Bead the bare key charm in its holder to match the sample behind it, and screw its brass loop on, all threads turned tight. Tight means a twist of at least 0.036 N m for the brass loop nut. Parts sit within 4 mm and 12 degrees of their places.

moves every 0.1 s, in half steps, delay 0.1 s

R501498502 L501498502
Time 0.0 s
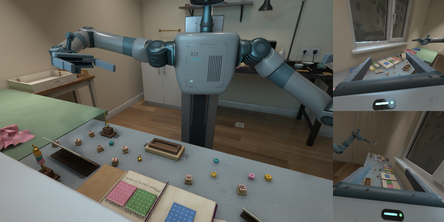C527 R441530387574507434435483426128e390512516 L606527344405507468467478592128e681591413

B498503500
B492512500
B484525500
B477537500
B472545501
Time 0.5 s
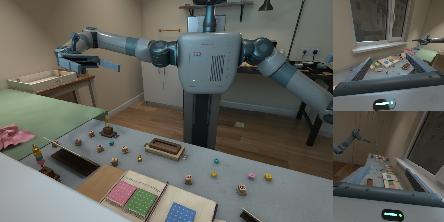C527 R447531390575507434435483426128e395512518 L613527348405508468467478592128e686591416

B469550501
B467552501
B468550500
B471545500
B476538500
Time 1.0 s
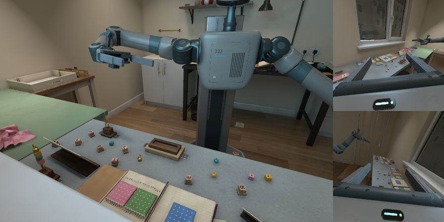C527 R476530404575507434435482426128e422512531 L642527362406507468467478592128e714591430

B483528501
B491516501
hold
hold
hold
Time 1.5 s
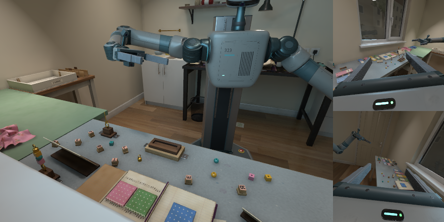C527 R487530409575507434436483426128e436512537 L654527367406507468467477592128e727591436

hold
hold
hold
hold
hold
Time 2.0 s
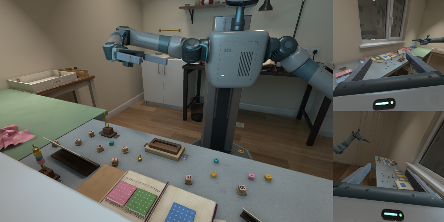C527 R487530409575507434436483425128e436512538 L653527367406507468467478592128e727591436

hold
Re501488497
Re503478492
Re505464493
Re506460490
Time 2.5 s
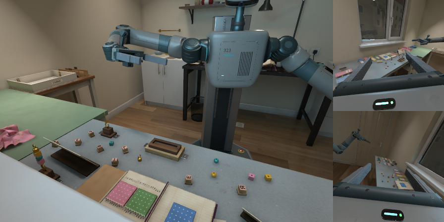C527 R487530409575507434436483425128e436510537 L653527367406507468467478592128e727591436

Re507458492
Re507458487
Re508458489
Re508458485
R505502493500502500460e503470480
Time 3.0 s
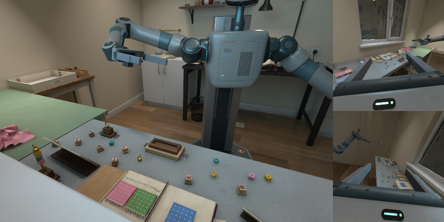C527 R487530409575507434436483426128e438501535 L653527367406507468467478592128e727591436

R516512470502508499460e493494472
R529526443506514499460
R539538418510522497460
R545546403513528498460
R550550394514532497480
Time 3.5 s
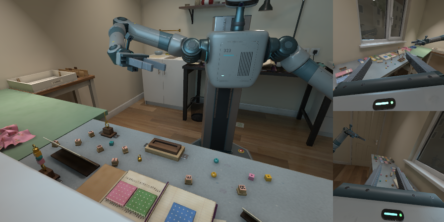C527 R492535398569509428429486431042e435501528 L653527367406507468467478592128e727591436

R551552393517536498500
R554554394517540498500
R552554400519542497500
R551552407519544497500e489674358
R549552415519544497500
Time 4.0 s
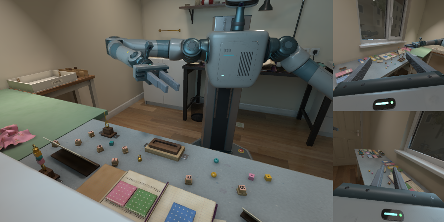C527 R503547374547518413413495452032e427525508 L653527367406507468467478592128e727591436

R552548422519544497500
R553548428519542497500
R554546434519542497500
R554546439519542497500
R555546445519544497500
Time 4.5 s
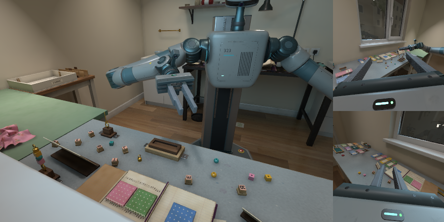C527 R514558358519530407402502481032e434560472 L653527367406507468467478592128e727591436

R555546450519544497500
R559546457519542497500
R561548460517542498500e633540356
R564550463517542498500
R567550468519544497500
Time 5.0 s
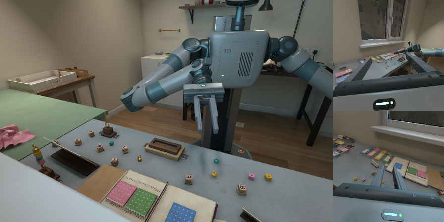C527 R526569347490543410401505513032e459577436 L653527367406507468467478592128e727591436

R571552473519544497500
R572548479519538497500e632500411
R564540485514530497500e579442422
R551532490511524499500e537388427
R539528494509520500500e523368435
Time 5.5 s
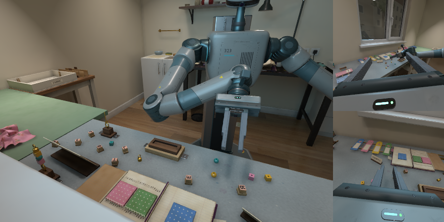C527 R542580341468554423409504541032e487578414 L654527367406507468467477592128e727591436

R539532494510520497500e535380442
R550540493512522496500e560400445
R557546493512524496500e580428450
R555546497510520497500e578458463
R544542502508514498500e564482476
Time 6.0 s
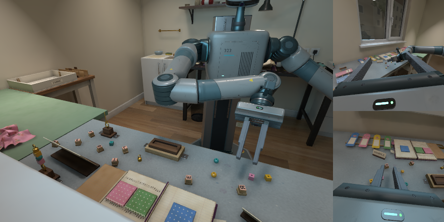C527 R554590338455560434418500557032e501552399 L654527367406507468467477592128e727591437

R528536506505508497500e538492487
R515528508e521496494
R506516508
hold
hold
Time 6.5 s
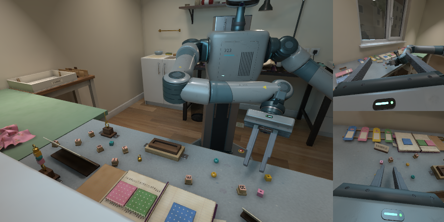C527 R558595339453562437420500560032e506551397 L653527367406507468467478592128e727591437

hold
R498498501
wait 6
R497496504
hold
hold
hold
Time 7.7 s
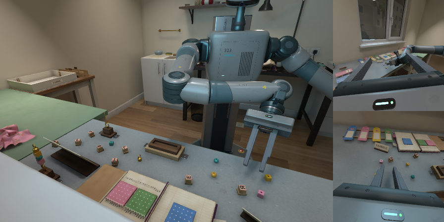C527 R558595339453562437420500560032e506551397 L653527367406507468467477592128e727591437

R497482481498498501500e505464493
R497466459e504430489
R499458436498496501500e512414487
R498466429498494501500e513438491
R499496440e507474496
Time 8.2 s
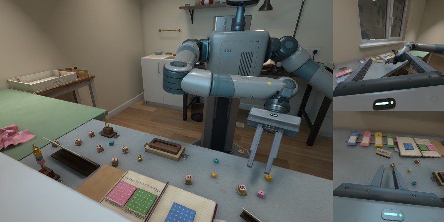C527 R558590332453561436419500559032e507542395 L654527367406507468467477592128e727591437

R498522461
R499534480
R499530494
hold
R499508503500498500500
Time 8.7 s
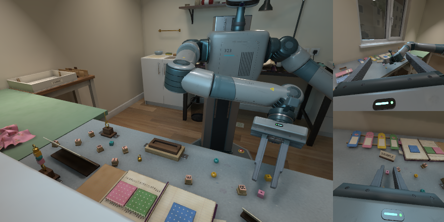C527 R558595325454561435418500557032e509540395 L653527367406507468467477592128e727591437

hold
hold
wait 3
R499500503499500498496
R498504501499502498500
R498510501
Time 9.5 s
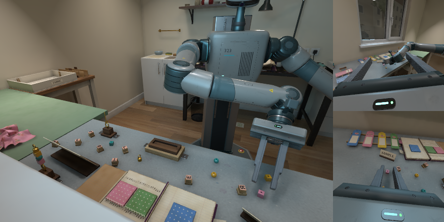C527 R558595325455561435418500557028e508541395 L653527367406507468467477592128e727591437

R500512500500504500500
R500512500
R499510498498504501500
R495510498
R495512498
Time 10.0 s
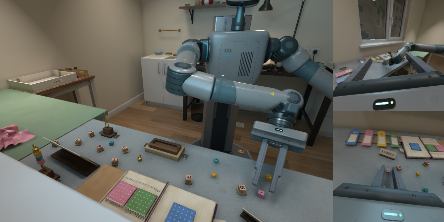C527 R558598324453561436419500559028e510543395 L653527367406507468467477592128e727591437

R495512498500500500500
R495510498
R494510496
R494510496
R494510496
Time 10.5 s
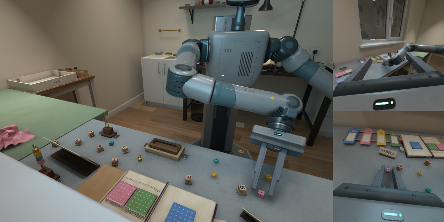C527 R557601323453560436419500559028e510544395 L653527367406507468467477592128e727591437

R494510496
R494510496
R499498503
hold
hold
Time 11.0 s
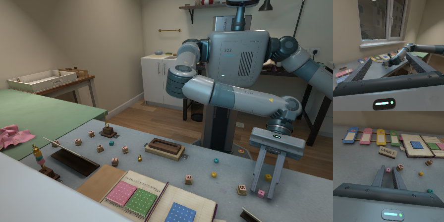C527 R557602323453560435419500559028e510545395 L654527368406507468467478592128e727591437

hold
hold
hold
R499498503500500500494
hold
hold
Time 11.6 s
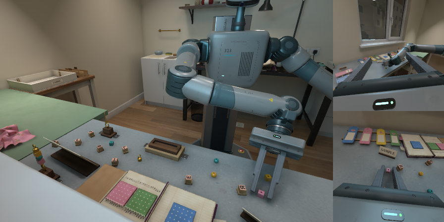C527 R557602323453560436419500559022e510545395 L653527367406507468467477592128e727591436

R498498501500500500494
hold
R498498501500500500494
hold
hold
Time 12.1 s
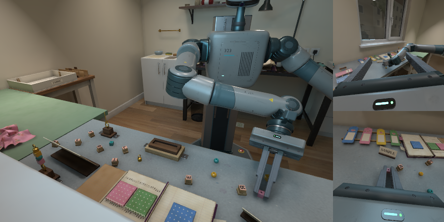C527 R557602323453560436419500559013e510545395 L653527367406507468467477592128e727591437

hold
R499498503500500500495
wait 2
R495472503
R487444505
R462420510499498498500
R435416522
R408432535500498500500
R390452544500498500500
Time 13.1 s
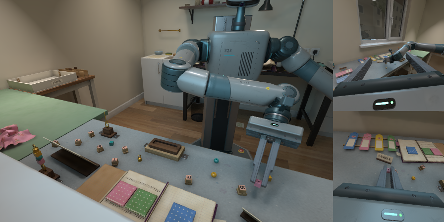C527 R552591324454560435419500558013e503539396 L654527367406507468467477592128e727591437

R380472552500498500500
R379482557500498500500
R378486560501496502500
R380486561
R381486562502496499500
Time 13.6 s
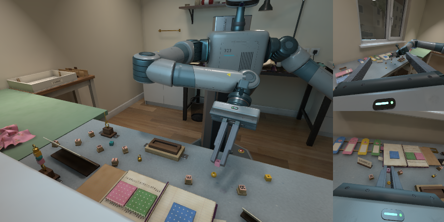C527 R527584335455560434417500556013e477534408 L653527367406507468467477592128e727591437

R382486564e393482590
R383486566500496500500
R385486569500496500500
R387488573
R388486575500496500500
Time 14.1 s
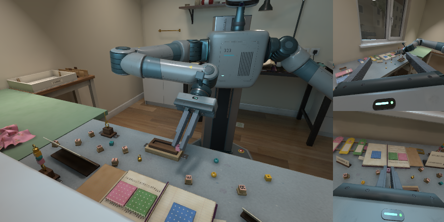C527 R501581349458560432415500553013e453531429 L653527367406507468467477592128e727591437

R391486577501496502500
R394486578500496500500
R396486582500496500500
R398486585500496500500
R399486589500496500500
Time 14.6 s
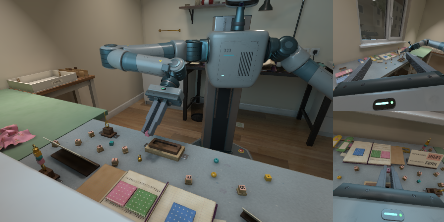C527 R478579366460561431414500550013e434531459 L653527367406507468467478592128e727591437

R402486590500496500500
R405486591500496500500
R406486593500496500500
R407486596500496500500
R410486597e513516677
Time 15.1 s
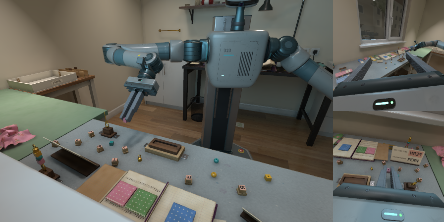C527 R456576385462561430412500547013e426532497 L653527367406507468467478592128e727591437

R413486598500496500500e526522671
R416486596
R422488589
R431488580501498502500
R442490567
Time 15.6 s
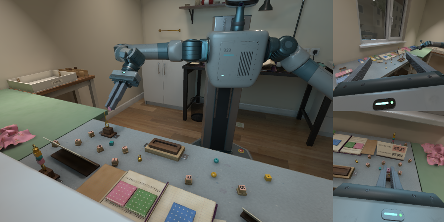C527 R437573406464561429411500545013e432536534 L653527367406507468467478592128e727591437

R453490557e533506573
R464492545
R474494533
R485496519
hold
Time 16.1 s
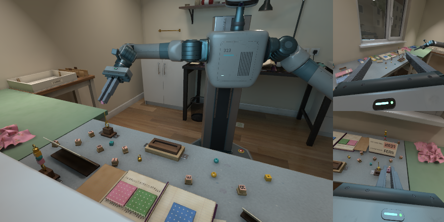C527 R427572418464561429410500544013e439537550 L653527367406507468467478592128e727591436

hold
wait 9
R503498501
hold
hold
hold
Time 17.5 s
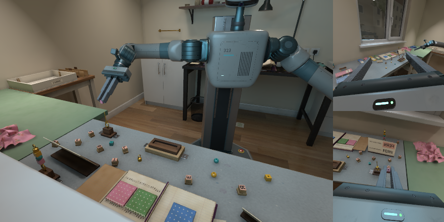C527 R427572419464561429410499545013e440537551 L653527367406507468467478592128e727591436

R509500482
R518500460
R525502443
R527502437e466500428
R523502444
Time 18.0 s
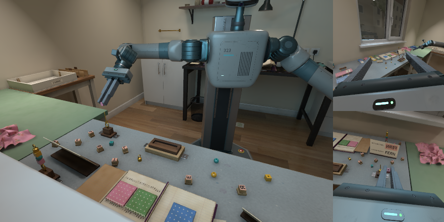C527 R429572412464561429410499545013e436536544 L653527367406507468467478592128e727591436

R520498452
R515498463
R512498476
R509498487
R504498496
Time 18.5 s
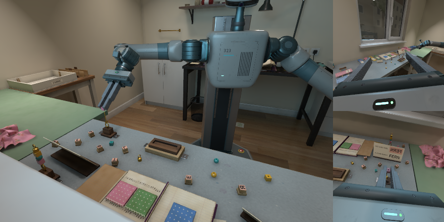C527 R433573402464561429411499545013e432535532 L653527367406507468467478592128e727591436

hold
hold
R501498502
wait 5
R499500503
R499504503
R499508503
R501512502
